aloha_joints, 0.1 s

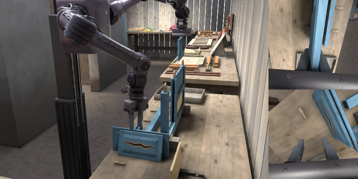R joints 83 55 -117 106 -64 -14 -14, 392 -281 194, -3 -9 -100, 45 89 -9, 42. L joints 134 49 -138 97 -74 25 40, 499 331 448, 0 0 -100, -100 0 0, 18. Torso joints 873. Base. Camera 725 -1276 692, -30 90 -30, 95 31 -3
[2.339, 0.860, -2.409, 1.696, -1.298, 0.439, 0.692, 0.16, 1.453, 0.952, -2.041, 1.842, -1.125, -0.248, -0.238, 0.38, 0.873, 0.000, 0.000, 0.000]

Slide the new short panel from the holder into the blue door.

[2.338, 0.858, -2.409, 1.692, -1.298, 0.441, 0.690, 0.00, 1.445, 0.947, -1.975, 1.706, -1.149, -0.160, -0.069, 0.38, 0.873, 0.000, 0.000, 0.000]
